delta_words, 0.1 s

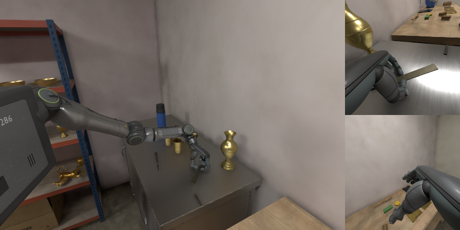R 83 153 -27, 57 66 50, 81 -33 -49, 114, tips 18 -13 147, 25 124 148, 5 125 149, -15 125 145, -33 123 122. L 126 656 824, -17 92 -36, -91 -1 42, 7, tips 21 -36 128, 21 -70 130, 8 -52 79, -12 -49 71, -25 -48 64. Camera 653, -2 34 94, 100 5 0

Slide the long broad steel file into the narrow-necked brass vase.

R right 0 tipaway 0 L right 1 up 1 away 1 tipaway 0 close 7t500494497i501506497m500500497r500499497l501500499
